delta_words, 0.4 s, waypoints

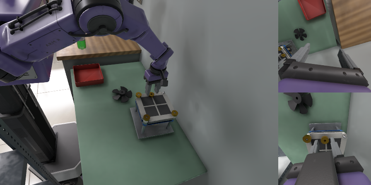R 130 523 527, 1 100 0, 92 0 40, 40. L -43 348 875, 0 100 0, 17 0 99, 94. Base. Camera 696, 9 71 69, 99 -13 0

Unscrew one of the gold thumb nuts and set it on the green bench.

R down 22 tipaway 0 L right 0 B500500500
